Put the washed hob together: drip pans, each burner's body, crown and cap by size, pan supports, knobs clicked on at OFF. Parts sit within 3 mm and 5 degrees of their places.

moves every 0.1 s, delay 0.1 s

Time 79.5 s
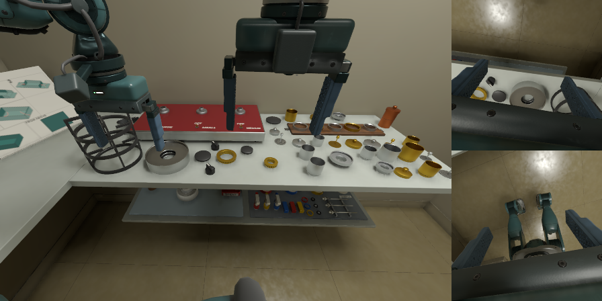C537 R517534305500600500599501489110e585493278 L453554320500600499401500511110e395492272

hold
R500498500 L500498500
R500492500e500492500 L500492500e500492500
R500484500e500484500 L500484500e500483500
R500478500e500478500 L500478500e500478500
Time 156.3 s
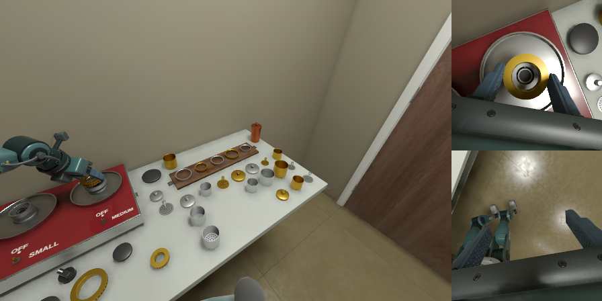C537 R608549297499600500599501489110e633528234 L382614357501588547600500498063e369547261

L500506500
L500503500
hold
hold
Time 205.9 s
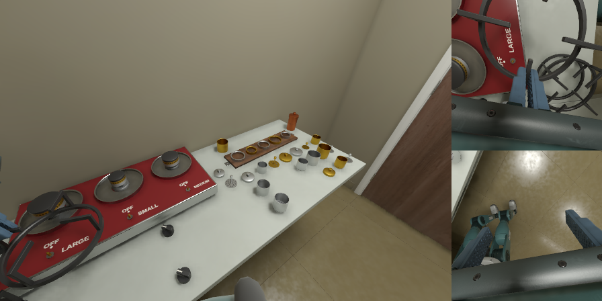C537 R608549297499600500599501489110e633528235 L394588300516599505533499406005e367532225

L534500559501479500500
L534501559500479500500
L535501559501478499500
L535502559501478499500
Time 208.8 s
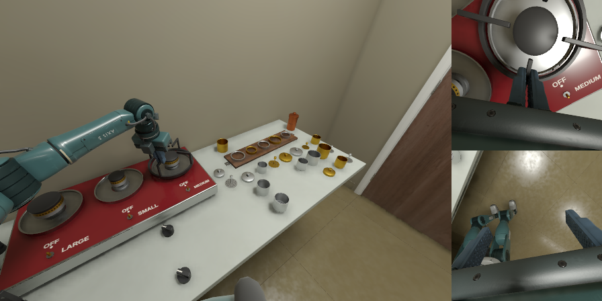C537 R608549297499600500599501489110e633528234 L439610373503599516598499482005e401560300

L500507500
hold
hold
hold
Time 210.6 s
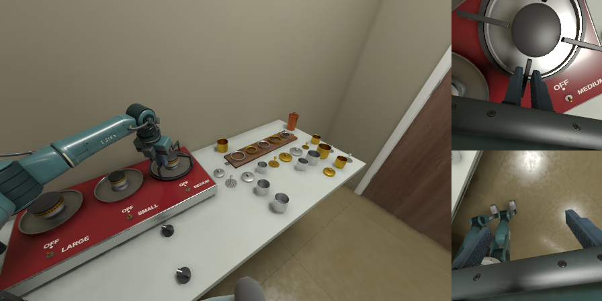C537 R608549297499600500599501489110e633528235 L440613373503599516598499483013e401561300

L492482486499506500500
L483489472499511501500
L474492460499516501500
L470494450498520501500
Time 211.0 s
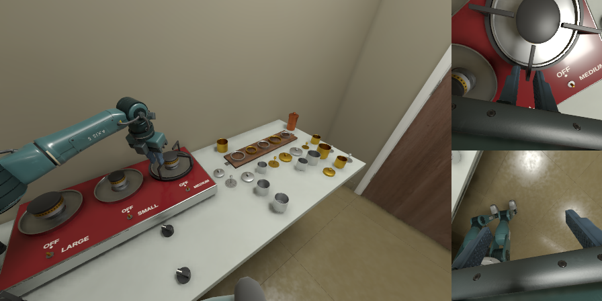C537 R608549297499600500599501489110e632528235 L435606365504599515596500472021e390558292

L468495446497522501500
L467496445498522501500
L467497445498522500500
L467497445498522500500
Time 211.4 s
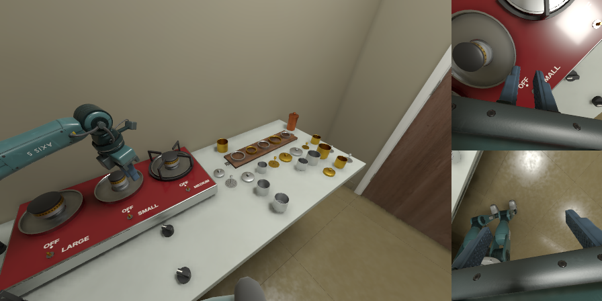C537 R608549297499600500599501489110e633528235 L423604345506599512584501447021e378555277

L467497445498522500500
L467497445498522500500
L467497446499522499500
L467497446499522499500
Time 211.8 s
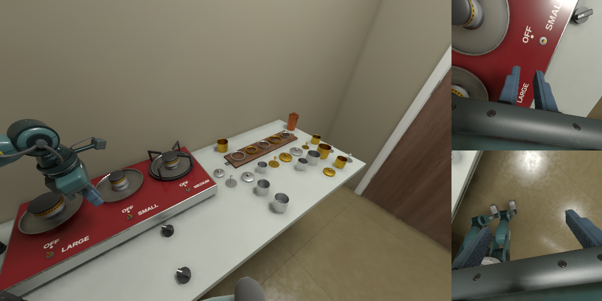C537 R608549297499600500599501489110e633528235 L407602319509599507560500420021e366540246

L467496445499522499500e501467439
L467496446499522499500e507471441
L467497446499522499500e512474444
L467497446499522499500e516479447
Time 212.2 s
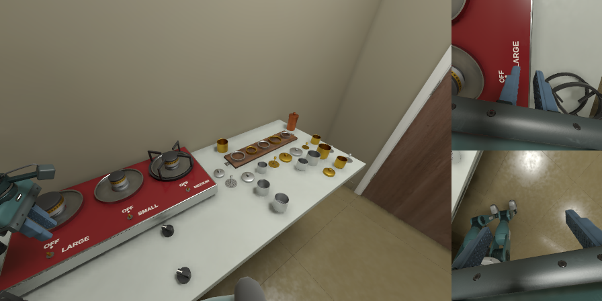C537 R608549297499600500599501489110e633528235 L395601299512599504535499406021e367530227

L467497446500522498500
L468497446500522498500
L468498447500522499500
L469499450500521499500e522497463
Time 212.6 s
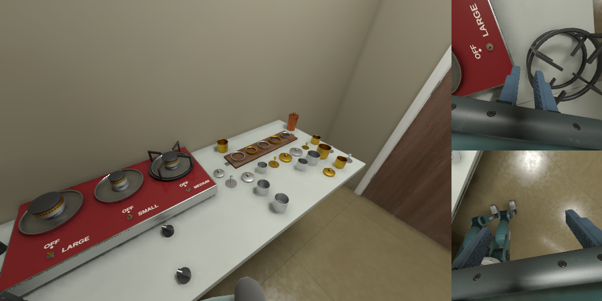C537 R608549297499600500599501489110e633528235 L379599273515599499500499400021e378521201

L475501460500517498500
L483503472500512498500
L491503485
L497501495500502500500
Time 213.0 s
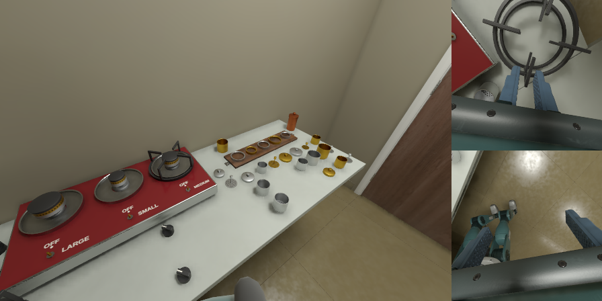C537 R608549297499600500599501489110e633528235 L371600258517598497479500402021e383521193

hold
hold
hold
hold
L500509501
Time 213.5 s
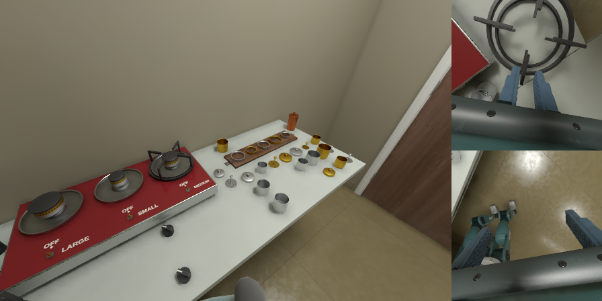C537 R608549297499600500599501489110e633528235 L370600257517598496478500403021e383521192

L500518501
L500520500499500501500
L500516500
L501514500
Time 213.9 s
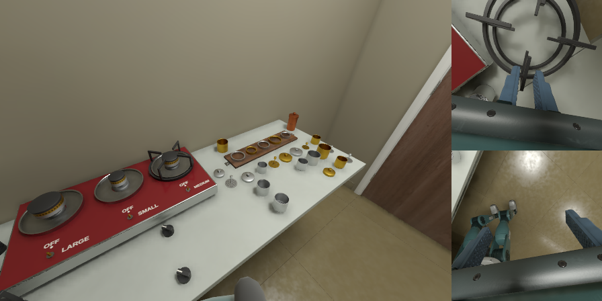C537 R608549297499600500599501489110e633528235 L370607257517599496478499403021e381522194

L500512500
L500507500
hold
L500500500
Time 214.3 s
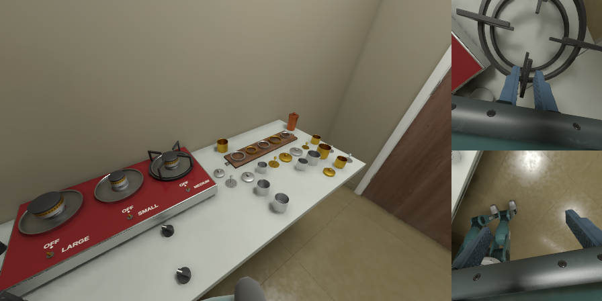C537 R608549297499600500599501489110e633528235 L370611257517598495478499403021e380523196

L500500500500500500479
hold
hold
hold
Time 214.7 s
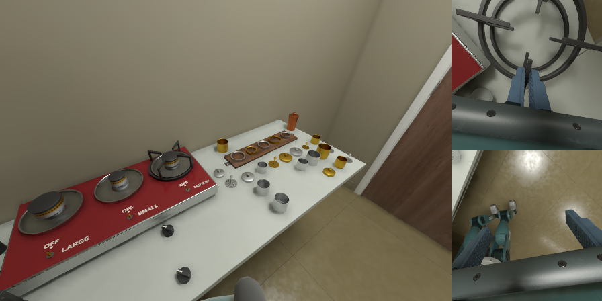C537 R608549297499600500599501489110e633528235 L370611257517599496478499403006e380523196

hold
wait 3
L500492500
L501485503500499500500
L507484519500491499500e496501505
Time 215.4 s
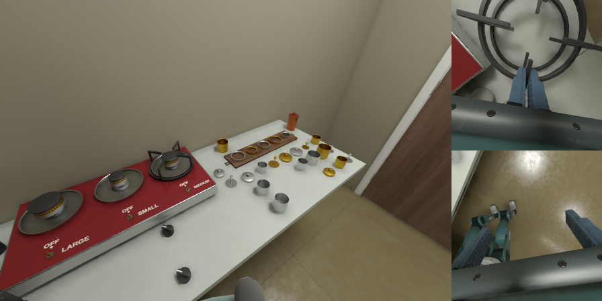C537 R608549297499600500599501489110e633528235 L370609257516599496478499403005e381522195

L513486539500481499500e487505518
L518487554500475500500e481505530
L521487561500471500500e479507538
L522486564500469499500
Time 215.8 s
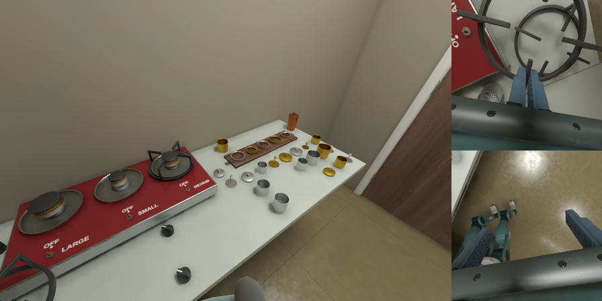C537 R608549297499600500599501489110e633528235 L375603271517599499501499400005e376523202

L521486564500469499500
L521486564501469500500
L521486564501469500500
L522486564501469499500
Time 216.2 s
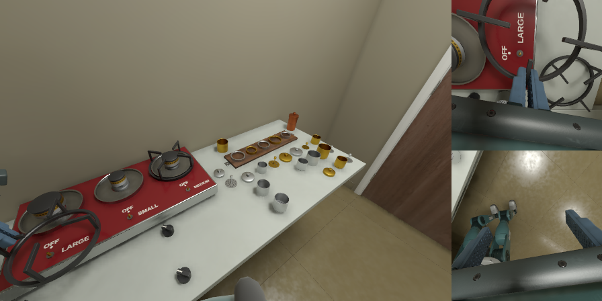C537 R608549297499600500599501489110e633528235 L385597302514599508550500414005e367530228

L522488564501469499500
L521493564501469499500
L520500563501469499500
L518514556501470500500
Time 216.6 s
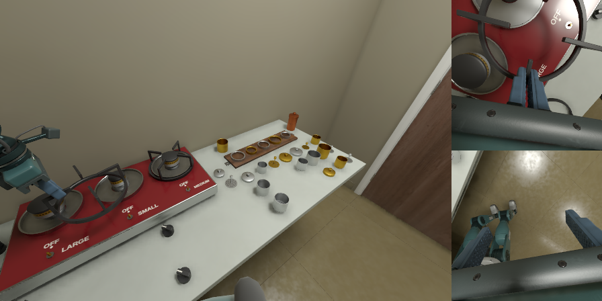C537 R608549297499600500599501489110e633528235 L393594326510599513580499440005e366540247

L514526544501473500500e514520543
L508530526501479500500
L502525511501485500500
L499516502
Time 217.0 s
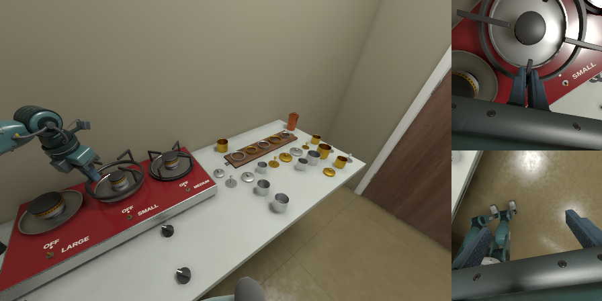C537 R608549297499600500599501489110e633528234 L399603345505599515597499476005e371550266

L498505500501498500500
hold
hold
L501503499
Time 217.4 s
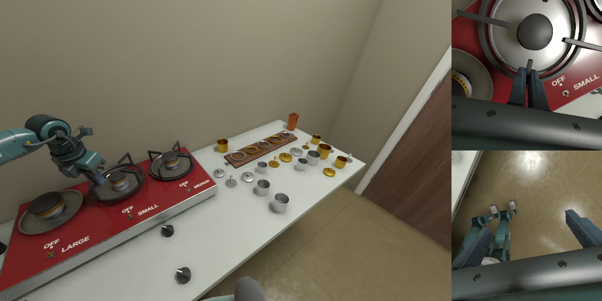C537 R608549297499600500599501489110e633528234 L399607345503599516598499482005e372551266

L501508500501500500500
L500509500
L500508500
L500507500
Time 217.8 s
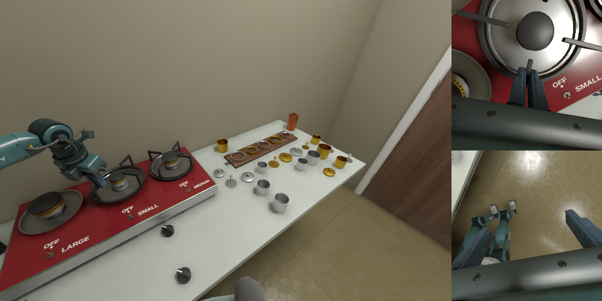C537 R608549297499600500599501489110e633528234 L399610345503599516598500482005e372552266

L500507500
hold
hold
hold
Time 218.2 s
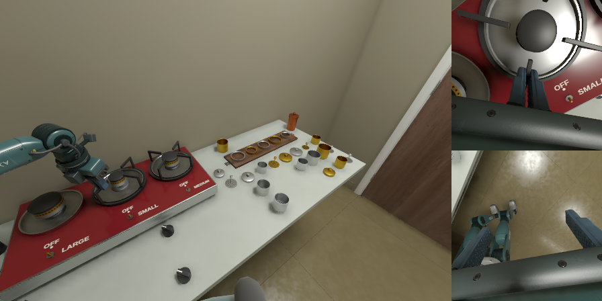C537 R608549297499600500599501489110e633528235 L399613345503599517598500482005e372553266

L500501500500500500510
L500501500500500500508
hold
hold
hold
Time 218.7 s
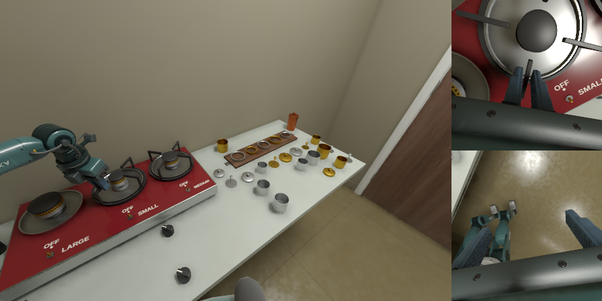C537 R608549297499600500599501489110e633528235 L399613346503599517598500482013e372553267

hold
L500490500
L499481498500501500508
L496481487500507501500
L491488473499515503500
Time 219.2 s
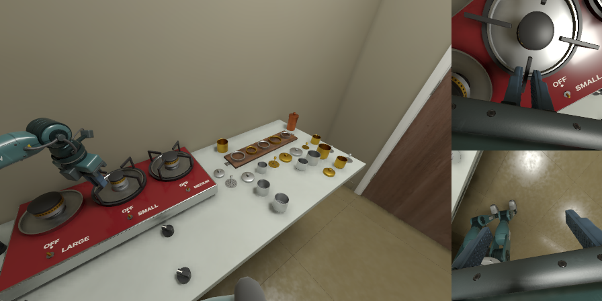C537 R608549297499600500599501489110e633528235 L398608345503599517598500481018e371552266

L485495457498523504500
L482500445497528505500
L480503440497530505500
L480504440497531504500
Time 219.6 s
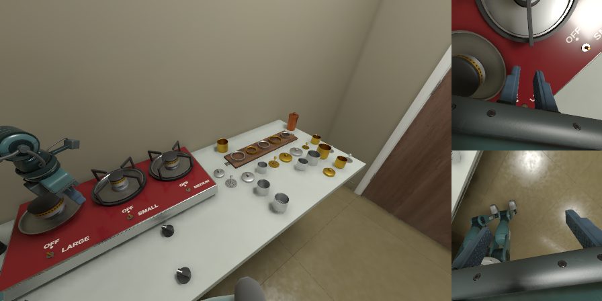C537 R608549297499600500599501489110e633528235 L392606325502599513585505448021e367543251

L480505440497531503500e501469448
L480506440497531503500e506470450
L480507440497532503500
L480508440496532503500
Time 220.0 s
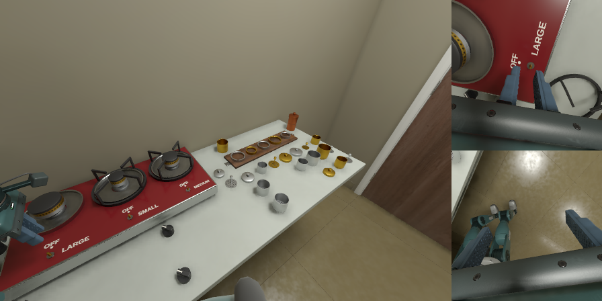C537 R608549297499600500599501489110e633528235 L383609296501600508548506412021e368526224

L481508441497531503500
L481509441497531502500e519479461
L481510442496531502500e519484464
L482511446496530501500e518487470
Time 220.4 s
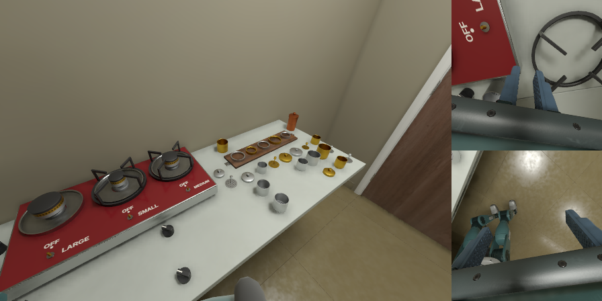C537 R608549297499600500599501489110e633528235 L374613271500600503504503400021e376516207

L486510457497524501500
L490508470498517501500
L495504485499509500500
L498501495
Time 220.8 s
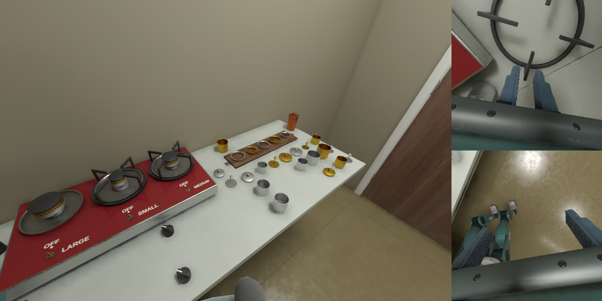C537 R608549297499600500599501489110e633528235 L370616257500600500478500402021e381513201

hold
hold
L500510501
L500519501
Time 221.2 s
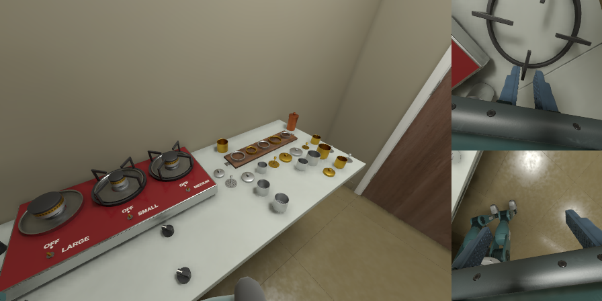C537 R608549297499600500599501489110e633528235 L370616257500600500478500403021e381513201

L500520501499501500500
L500516500
L500513499
L500511500e496507503
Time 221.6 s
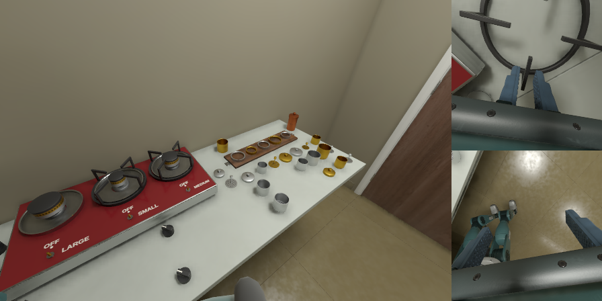C537 R608549297499600500599501489110e633528235 L370625257500600499477499403021e377516205

L500507500
hold
L500500500
L500500500501500500479
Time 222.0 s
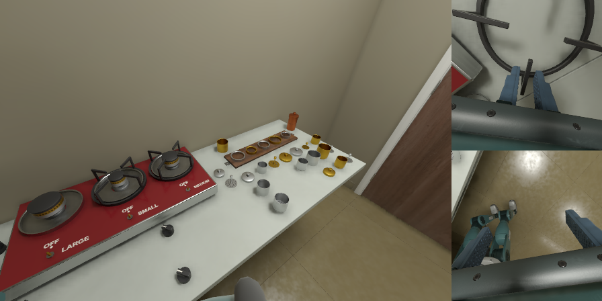C537 R608549297499600500599501489110e633528235 L370627257500600499477499403021e376518206

hold
hold
hold
hold
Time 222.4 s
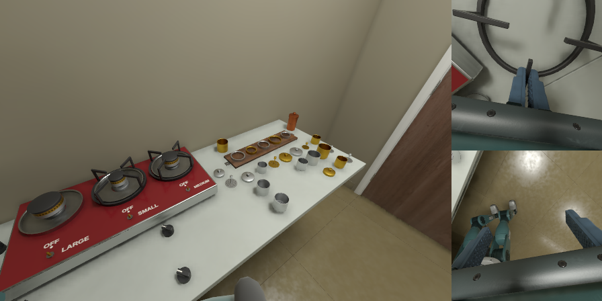C537 R608549297499600500599501489110e633528235 L370627257500600500477500403005e376518206

hold
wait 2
L500492500
L500483500499499500500
L501470500500493500500
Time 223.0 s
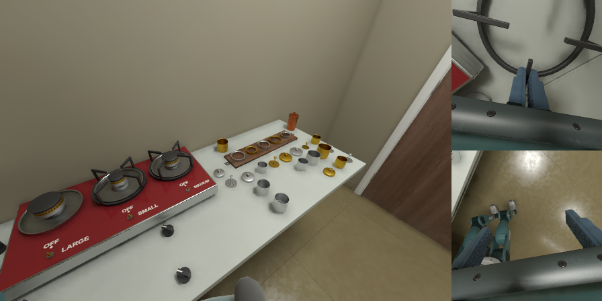C537 R608549297499600500599501489110e633528235 L370625257500600500477500403005e377517205

L501458500500485500500
L500446500500480500500e523482476
L500441500500478500500
L500444501500478500500
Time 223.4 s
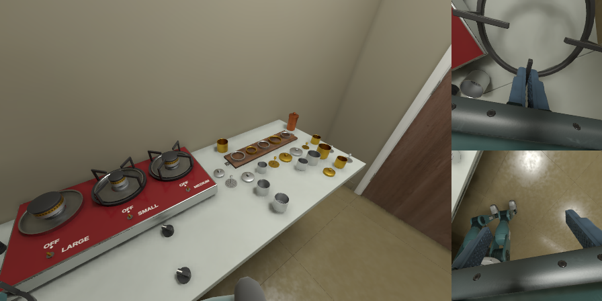C537 R608549297499600500599501489110e633528235 L370606257499600500500500400005e384510198

L500449503500480499500e515500482
L499451509500480499500e501525481
L496451519501479500500e488531493
L493458532501478500500e475526514
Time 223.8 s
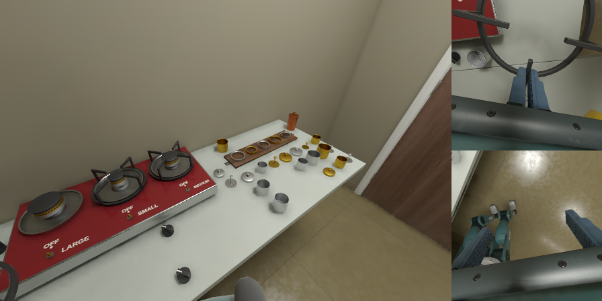C537 R608549297499600500599501489110e633528235 L370581261500600500534500406005e388514190

L491473546500477500500e467514536
L490491555500476500500e467505550
L490506559500476500500e472499556
L489516559501476500500e476504557
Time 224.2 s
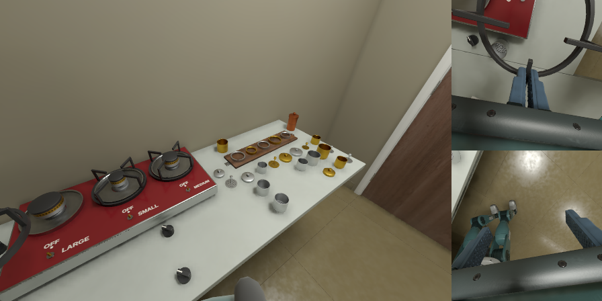C537 R608549297499600500599501489110e633528234 L366574280500600499561500421005e378517203

L489522558501476500500
L489527556501476500500
L490533553501476500500
L492539546501476501500
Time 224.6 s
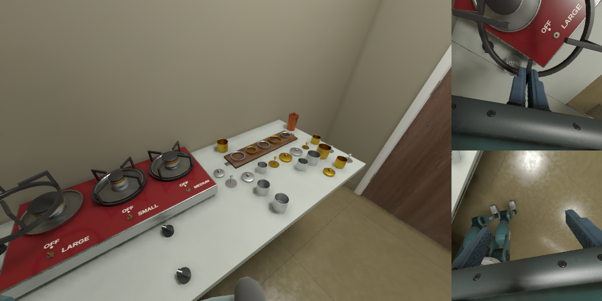C537 R608549297499600500599501489110e633528234 L361584304500600499585500448005e369522227

L493545537501477501500
L495544525502481500500
L497535512502486500500
L498521503501491501500
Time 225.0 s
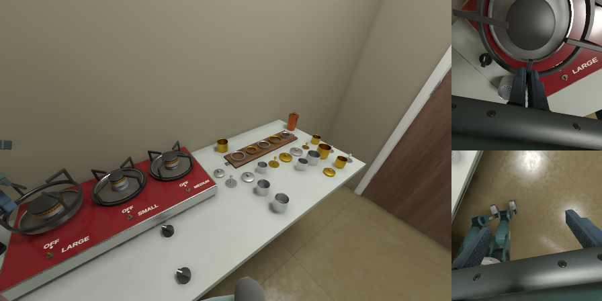C537 R608549297499600500599501489110e633528234 L359604318500600500598500479005e366537244

L499509500
hold
hold
hold
L499503499501500499500
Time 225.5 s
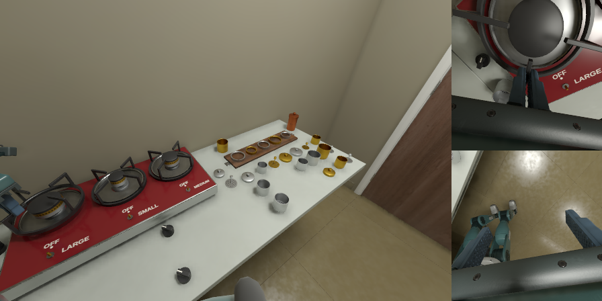C537 R608549297499600500599501489110e633528234 L359606318499600500598501482005e366537245

L499508499502500499500
L500509499
L501508500
L500507501
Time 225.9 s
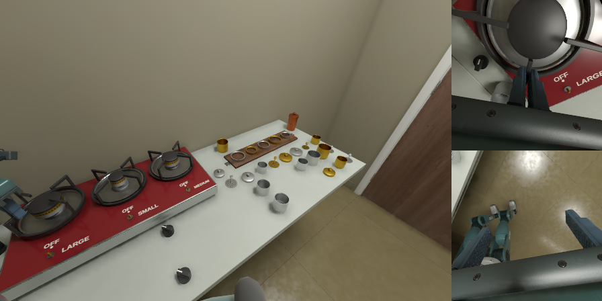C537 R608549297499600500599501489110e633528235 L358610318500600501598500482005e366537245

L500507500
L500504500
hold
hold
hold
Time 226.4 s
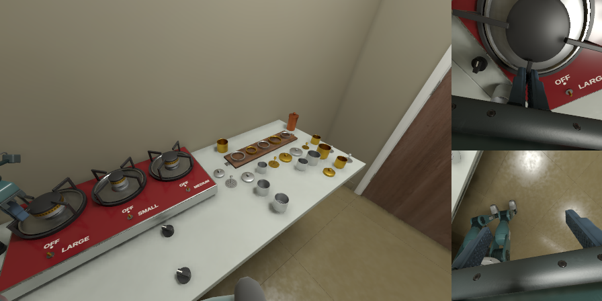C537 R608549297499600500599501489110e633528235 L358612318500600501598500482005e366538246

L501501500500500500510
L501501500500500500508
L500500500
hold
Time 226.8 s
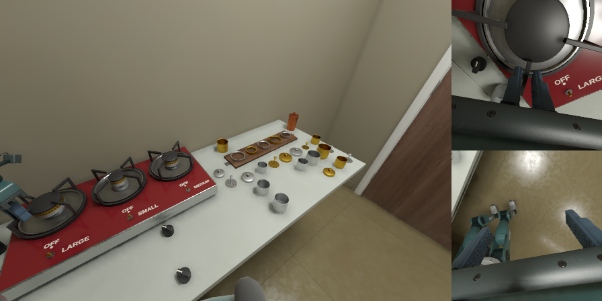C537 R608549297499600500599501489110e633528235 L358612318500600501598500482013e366538246

hold
hold
L500491500
L498481499500500500513
L488480497500502500500
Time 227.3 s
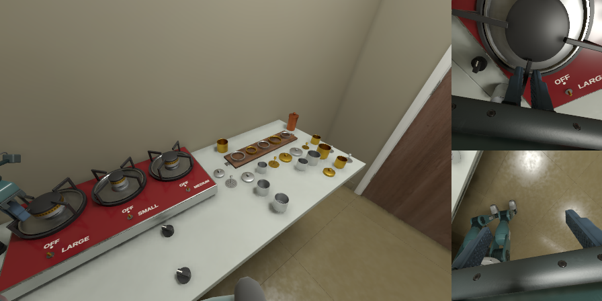C537 R608549297499600500599501489110e633528235 L358610318500600501598500482013e366537245

L476485493500505500500
L459493488500507500500
L448503484499508500500
L448518484499509500500
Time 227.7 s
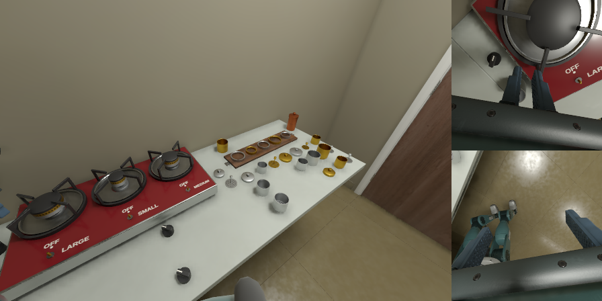C537 R608549297499600500599501489110e633528235 L345604314500600501597500475025e366535244

L457534487500509500500
L471546491500509500500
L483550495500509501500
L493542498500507501500
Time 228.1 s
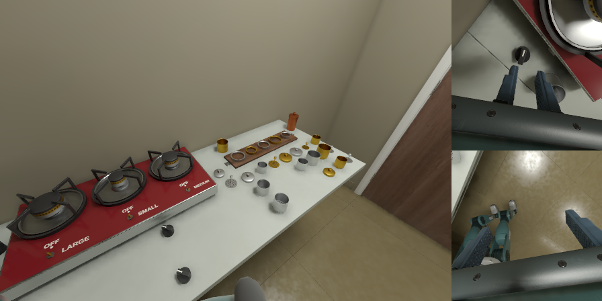C537 R608549297499600500599501489110e633528235 L329619309501600500593499462026e366543249

L498527499500504501500
L500513500
hold
hold
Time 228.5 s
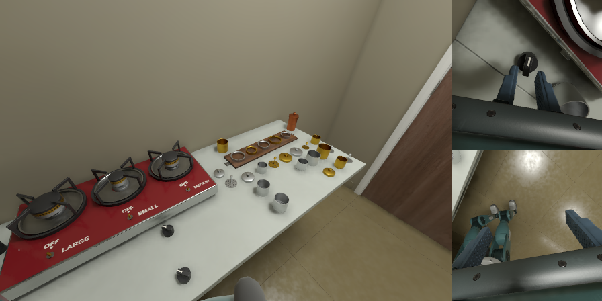C537 R608549297499600500599501489110e633528235 L328629309500600500591500458026e367546251

hold
L500508500
L500517500500501500500
L501520500
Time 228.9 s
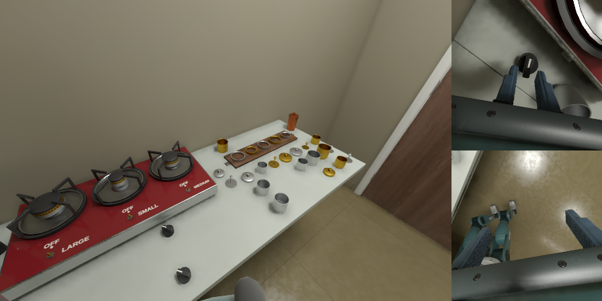C537 R608549297499600500599501489110e633528235 L328633309500600500590500457026e367548252

L500516500
L500509500
hold
L500501500
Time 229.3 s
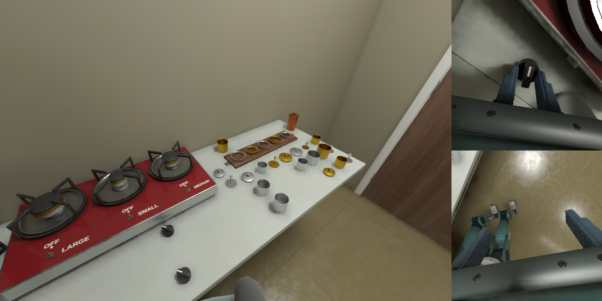C537 R608549297499600500599501489110e633528235 L328637309500600500590500457026e368551253

L500500500500500500474
L500500500
hold
hold
hold
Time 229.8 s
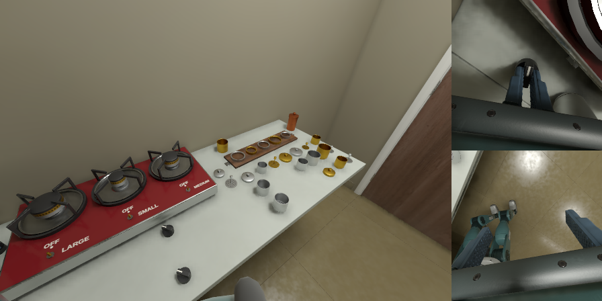C537 R608549297499600500599501489110e633528235 L328638309500600500590500457011e368551253

hold
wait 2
L500492500
L501483500500499500500
L504471499500492500500
